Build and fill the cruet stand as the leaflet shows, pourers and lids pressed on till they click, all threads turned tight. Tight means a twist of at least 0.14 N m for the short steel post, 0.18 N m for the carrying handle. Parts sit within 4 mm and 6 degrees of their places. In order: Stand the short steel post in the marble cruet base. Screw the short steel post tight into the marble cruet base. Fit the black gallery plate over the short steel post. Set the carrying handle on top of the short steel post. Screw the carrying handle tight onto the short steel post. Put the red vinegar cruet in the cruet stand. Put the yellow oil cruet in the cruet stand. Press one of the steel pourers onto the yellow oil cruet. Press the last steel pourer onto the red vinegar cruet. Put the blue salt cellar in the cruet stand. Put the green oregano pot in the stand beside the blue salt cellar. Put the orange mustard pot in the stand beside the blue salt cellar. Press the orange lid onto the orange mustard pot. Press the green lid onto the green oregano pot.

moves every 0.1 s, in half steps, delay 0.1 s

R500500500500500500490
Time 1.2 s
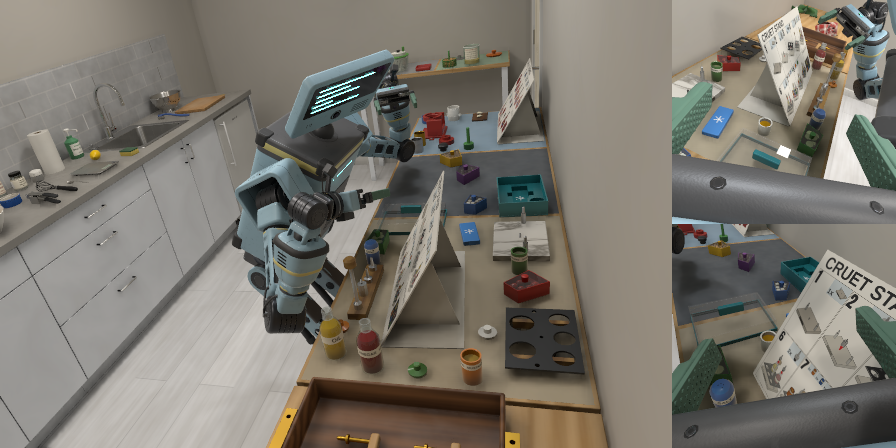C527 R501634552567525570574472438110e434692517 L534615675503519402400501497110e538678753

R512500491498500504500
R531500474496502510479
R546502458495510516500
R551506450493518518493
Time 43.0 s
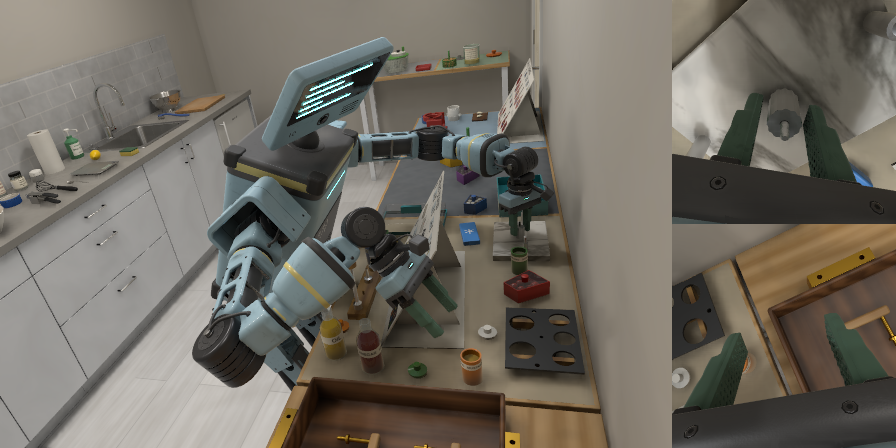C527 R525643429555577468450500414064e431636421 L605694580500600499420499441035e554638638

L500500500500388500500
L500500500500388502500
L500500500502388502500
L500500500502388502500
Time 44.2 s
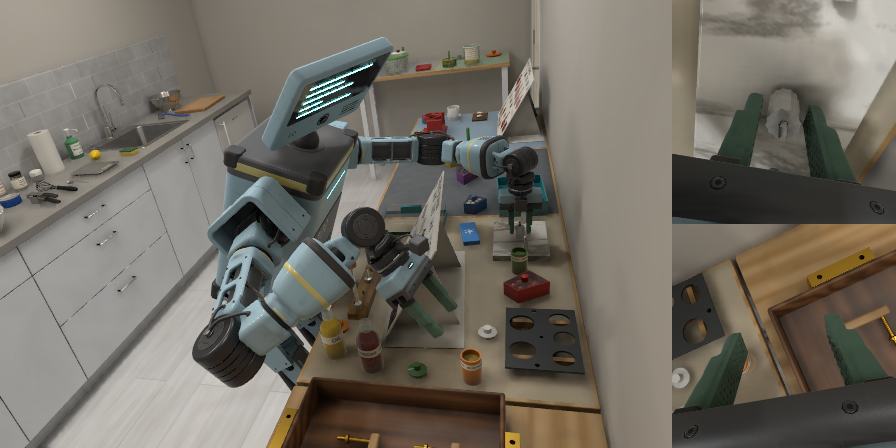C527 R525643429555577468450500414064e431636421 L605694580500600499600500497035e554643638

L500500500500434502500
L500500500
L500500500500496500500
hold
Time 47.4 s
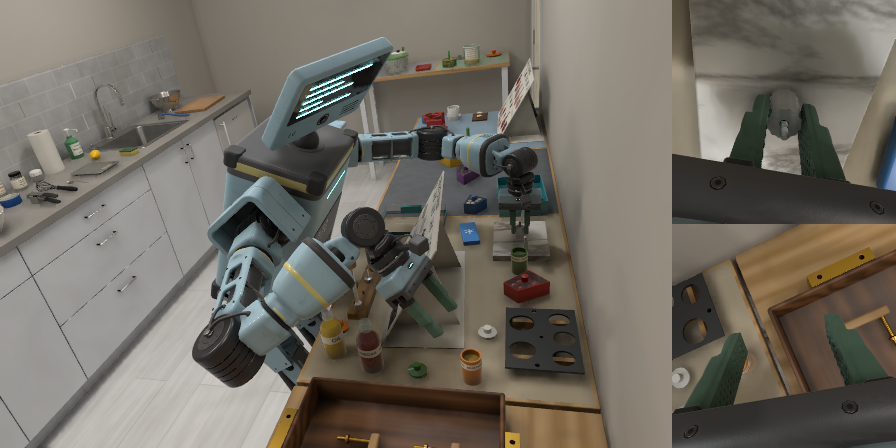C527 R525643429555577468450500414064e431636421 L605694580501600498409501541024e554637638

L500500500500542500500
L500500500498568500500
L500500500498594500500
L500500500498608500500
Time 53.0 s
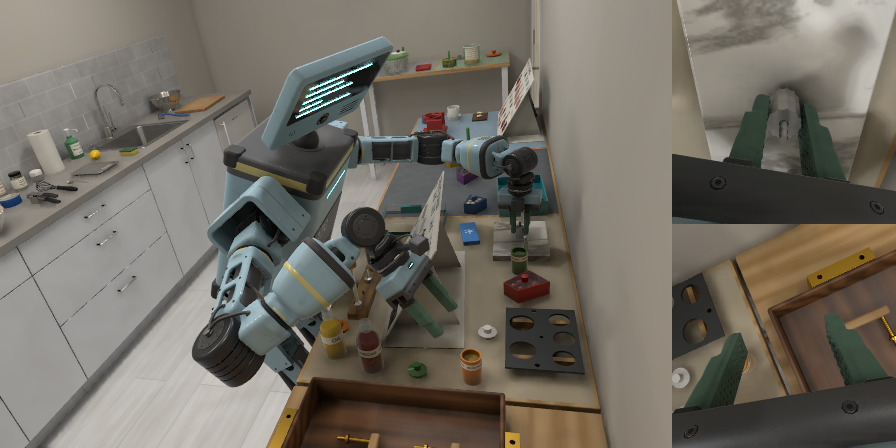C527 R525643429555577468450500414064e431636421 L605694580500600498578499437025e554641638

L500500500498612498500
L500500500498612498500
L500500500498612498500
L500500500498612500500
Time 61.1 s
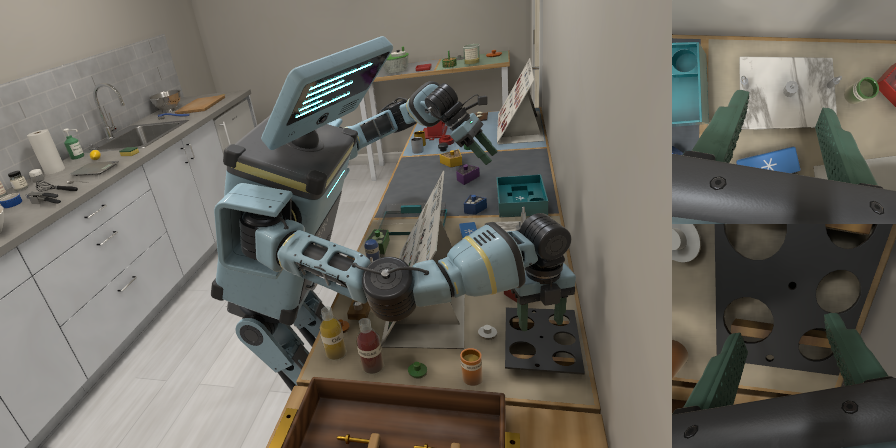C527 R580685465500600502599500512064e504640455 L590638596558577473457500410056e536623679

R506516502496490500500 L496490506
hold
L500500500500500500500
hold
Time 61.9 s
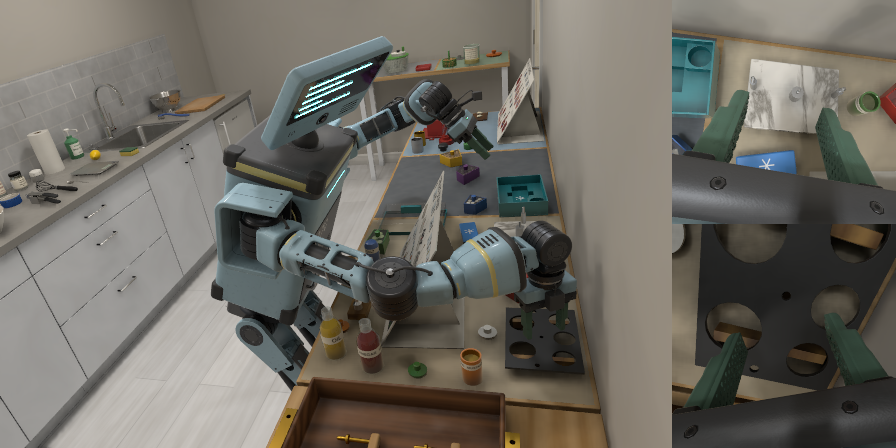C527 R581691465500600500598500518064e504642456 L589636597560576476463500407056e536622679

R502538498502504500500
R502538498
R500534500
R500526500
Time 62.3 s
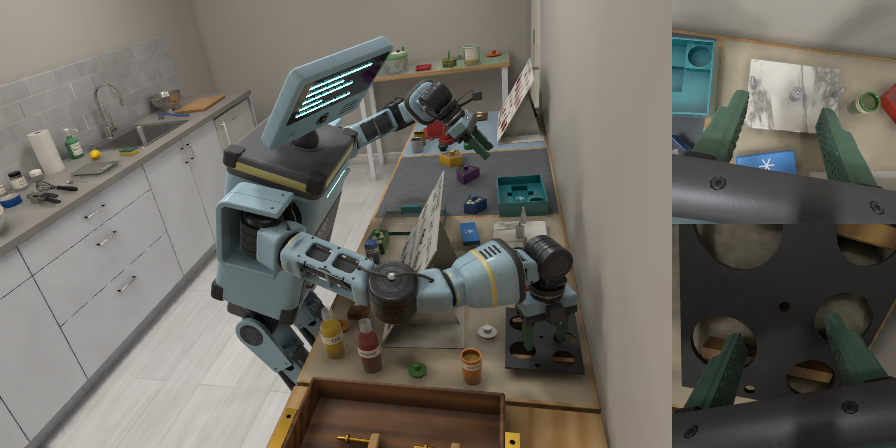C527 R581698465500600501599500516064e504645457 L589636597560576476463500407056e536622679

R500518500
R500508500
hold
R500500500
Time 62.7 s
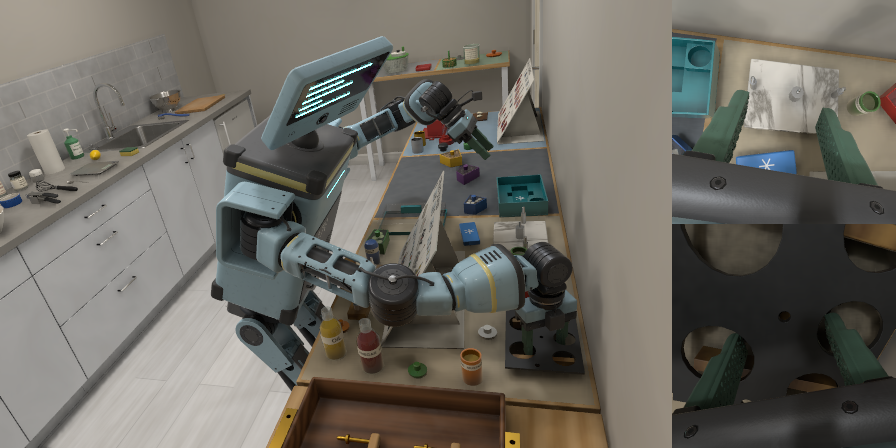C527 R581701465500600501599500516064e504646457 L589636597560576476463500407056e536622679

R500500500500500500469
hold
hold
hold
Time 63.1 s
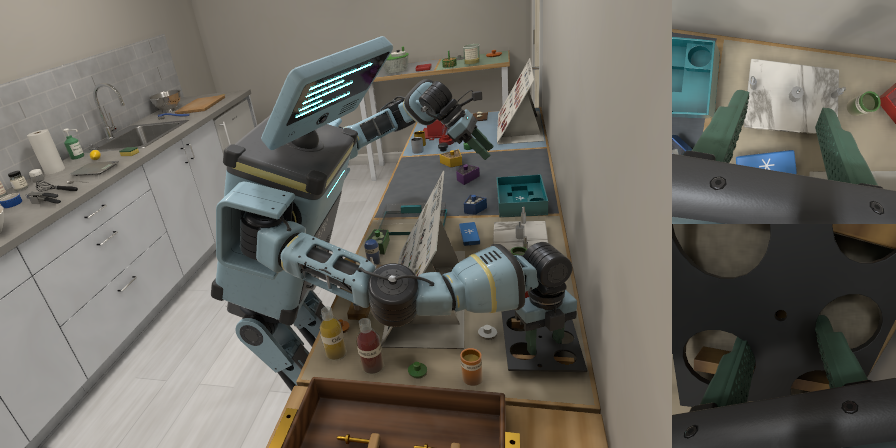C527 R581701465500600500599500516047e504646457 L589636597560576476463500407056e536622679

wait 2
R498472500
R494444498
R478418495
R458412490500500500500
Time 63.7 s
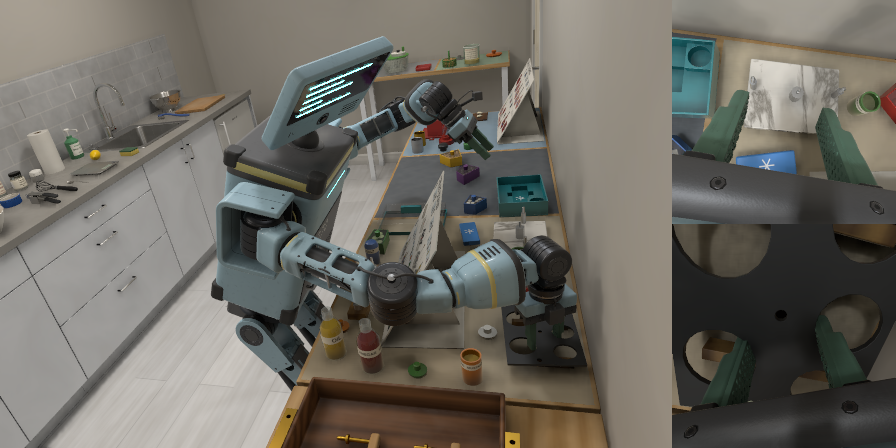C527 R580693464500600500599500516047e502643454 L589636597560576476463500407056e536622679

R445410479500502500500
R439424473500508500500
R451446478500520500500e462478456
R467468484500532502500e475482473
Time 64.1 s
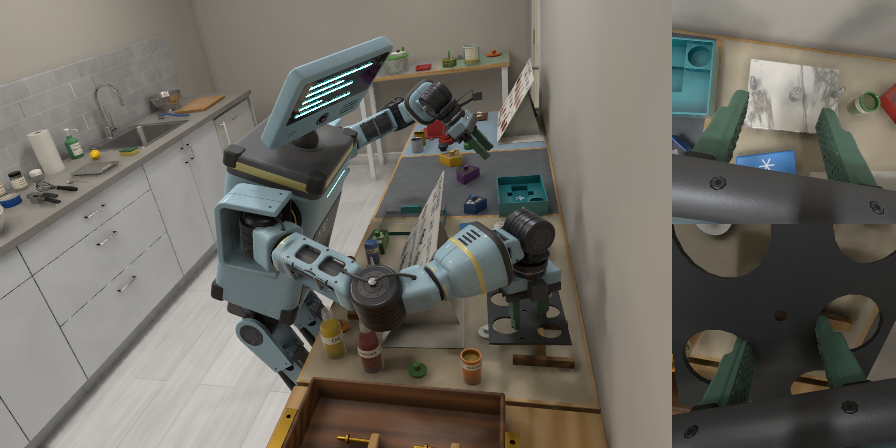C527 R568676460501600500599499512047e494637443 L589636597560576476463500407056e536622679

R477478487500538502500e481482481
R479480487500538500500e481476479
R479482487502538500500e481480481
R481482487502538500500e483490485
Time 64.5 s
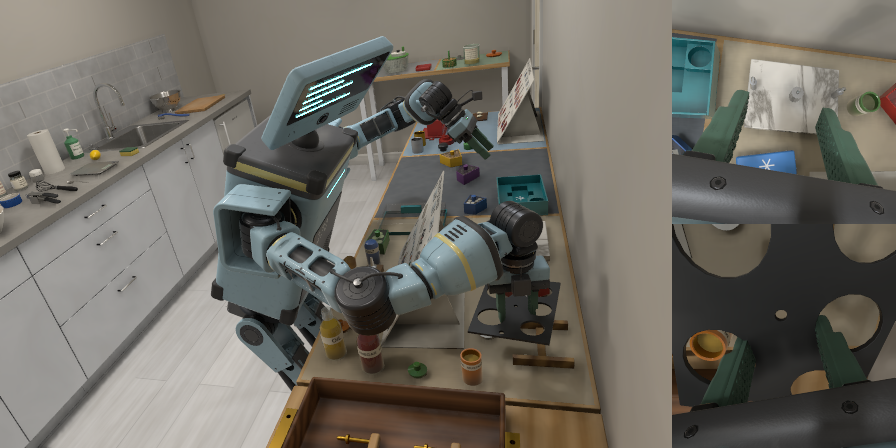C527 R563671457500600500599500485047e489633438 L589636597560576476463500407056e536622679

R483480489500538500500e485492487
R483484489500538502500e485488487
R483484487500538500500e483478485
R483482485500540500500e481480485
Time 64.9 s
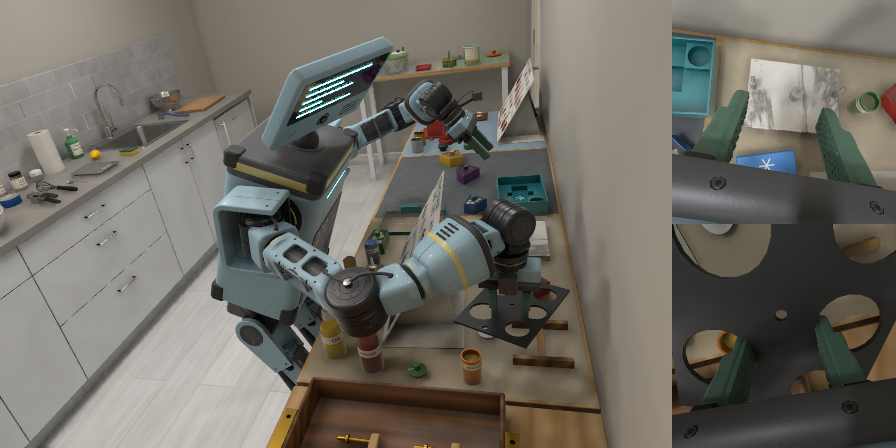C527 R559667455500600501590500457047e486630435 L589636597560576476463500407056e536622679

R483486487500540500500
R485486487500538500500
R487484489500538500500
R485484487500538500500
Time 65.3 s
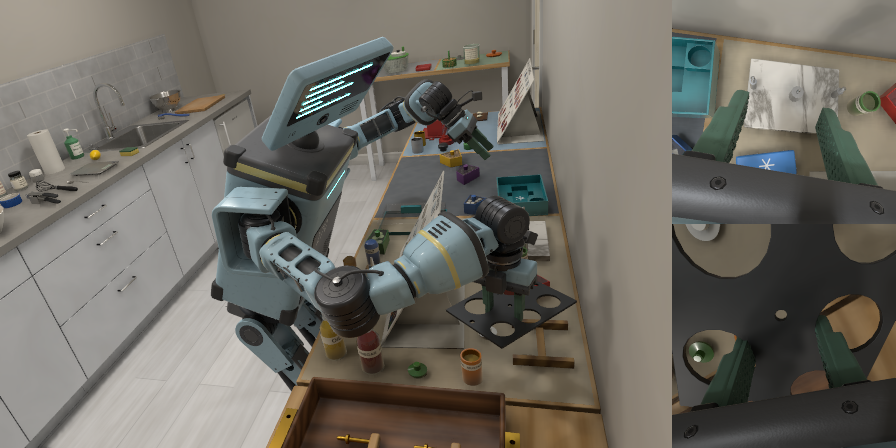C527 R556664452500600501574500433047e483629433 L589636597560576476463500407056e536622679

R485486487500538500500e483482489
R487486487500538500500e483476489
R487486487498538500500
R485488487498538500500
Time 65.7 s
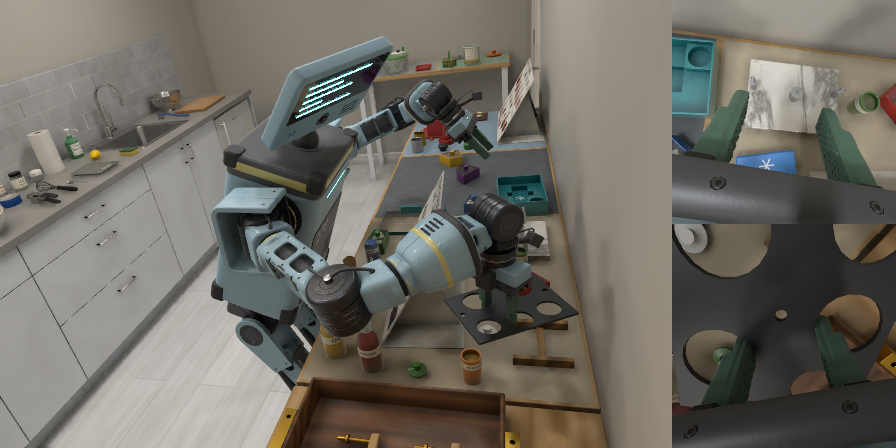C527 R552661449501600501552500414047e479625431 L589636597560576476463500407056e536622679

R487486487500538500500
R487486485500538500500
R487486487500538500500
R487486487500538500500
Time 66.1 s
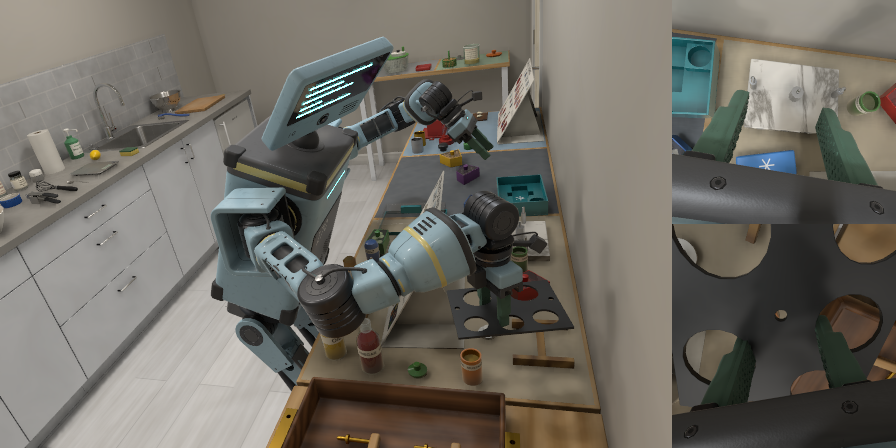C527 R549659447500600500525500403047e477625429 L589636597560576476463500407056e536622679

R487486487500538500500
R489486485500538500500e484484493
R489486485500538500500e482478493
R489488487500536500500e484484493
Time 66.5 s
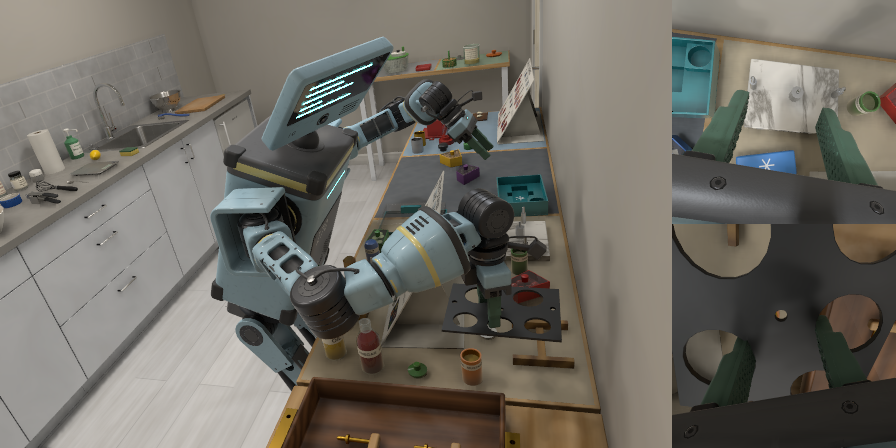C527 R547656444500600500497500400047e474622428 L589636597560576476463500407056e536622679

R492494494500522500500
R498498498498508500500
hold
R500500500
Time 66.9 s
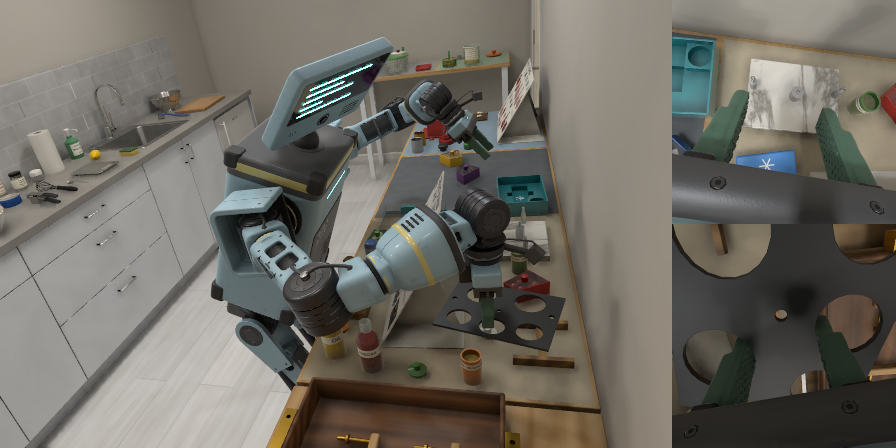C527 R545655442501600500483500402047e473621428 L589636597560576476463500407056e536622679

R498500498500502500500
R494494494500516500500
R491488490500530500500
R489486485500538500500
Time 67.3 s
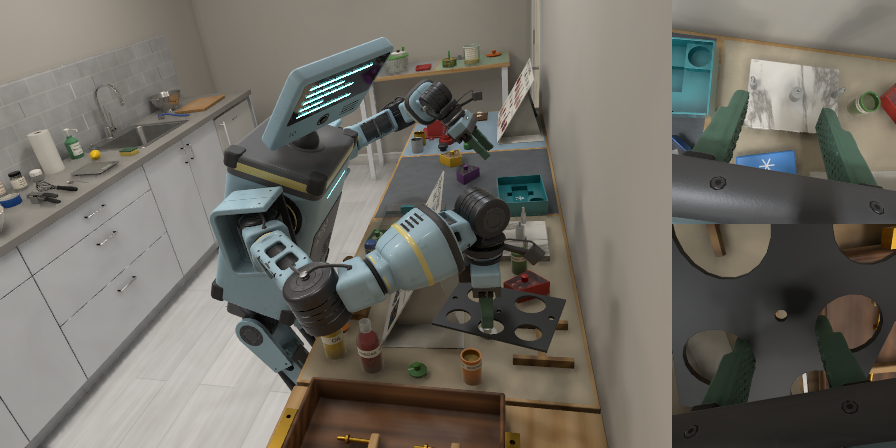C527 R545654442500600500475500403047e472621427 L589636597560576476463500407056e536622679

R489488485500540500500
R489486485500538500500
R489486485500538500500
R489486485500538500500
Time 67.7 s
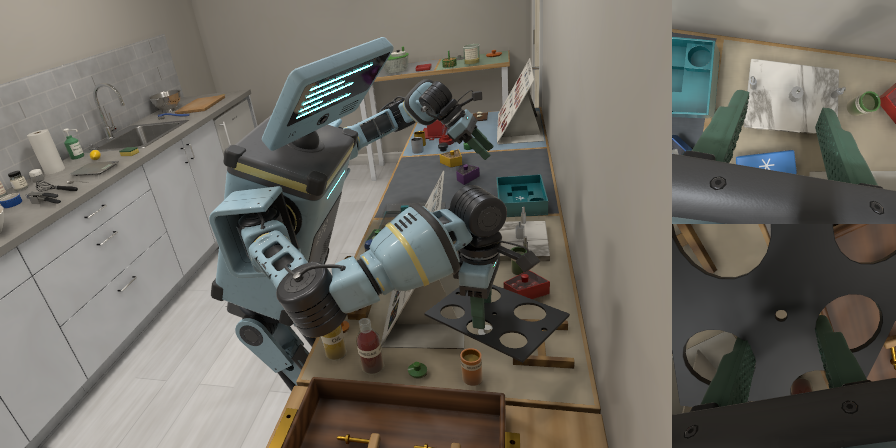C527 R542651438500600500448500414047e469620426 L589636597560576476463500407056e536622679

R489488485498538500500
R489488485498538500500
R489488485500538500500e482486495
R489486485500538500500e480480495
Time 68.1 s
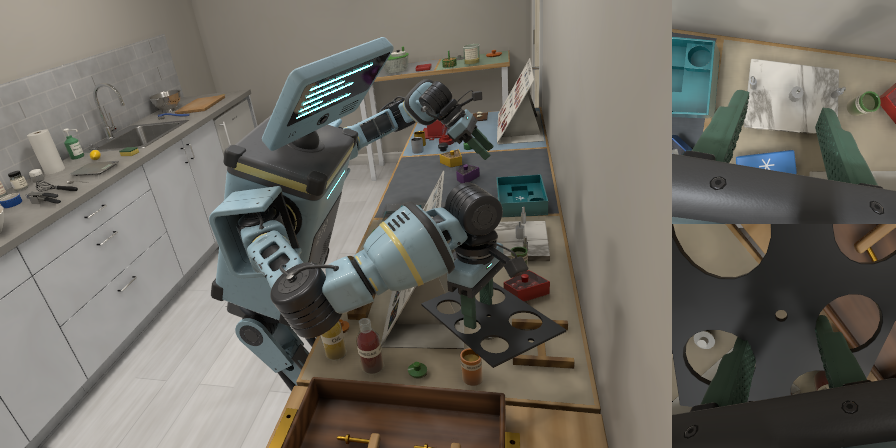C527 R540649435500600500426500433047e467618425 L589636597560576476463500407056e536622679

R489486483500538500500e484484497 Le498494502
R489488483500538500500
R491486484498538498500
R489490483498538500500
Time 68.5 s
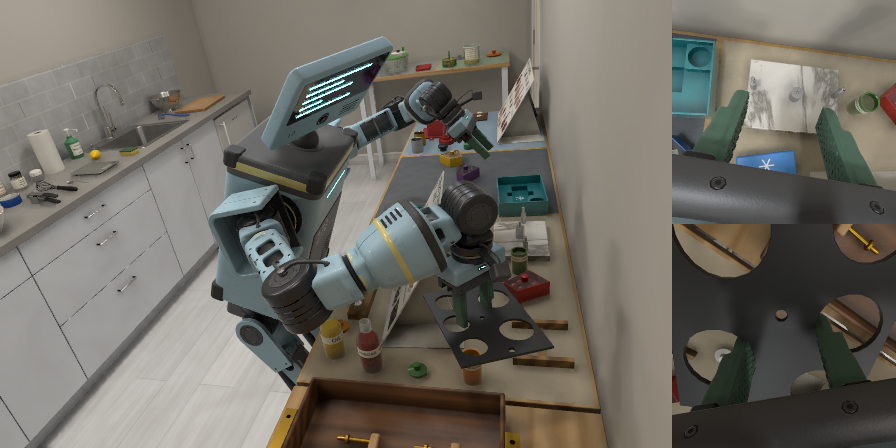C527 R537646432501600500410501457047e464616425 L589635597560576476463500407056e536622679

R489484483500538500500
R489486483500540500500
R489486483500540500500
R489486483498538500500
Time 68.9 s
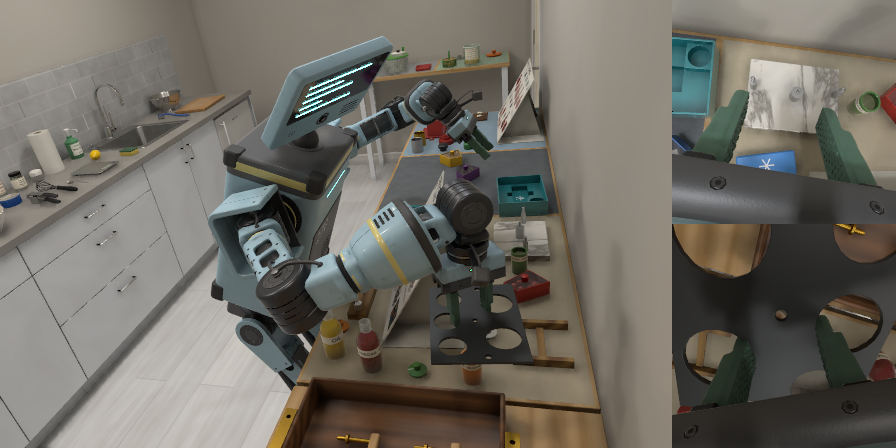C527 R535643428501600500401501485047e462616424 L589636597560576476463500407056e536622679

R489486483498538500500e488486497
R489486481500538500500e490478500
R489484481500538500500e490482498
R489484479500538500500
